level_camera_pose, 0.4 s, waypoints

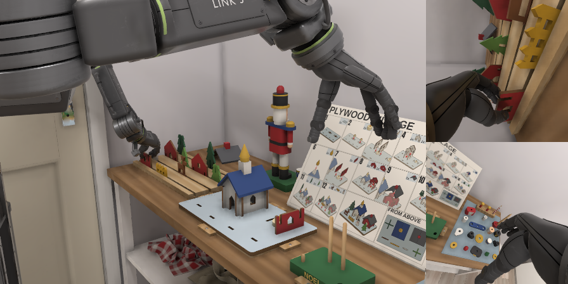R 176 163 604, 0 100 0, 98 0 21, 81, tips 13 -10 103, 18 89 104, 3 90 105, -11 90 102, -24 88 86. L -243 465 1521, -31 77 55, -85 3 -52, 20, tips 13 -23 105, 20 -55 105, 6 -55 105, -8 -34 55, -18 -33 50. Base. Camera 1280, -1 27 96, 100 4 0
R544541401500600500598500521081t500500500i500500500m500500500r500500500l500500500 L439616630469577555415503448020t500500500i500500500m500500500r500500500l500500500 B500500500

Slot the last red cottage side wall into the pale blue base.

L439616630469577555415503448008t500493500i500506500m500505500r500501500
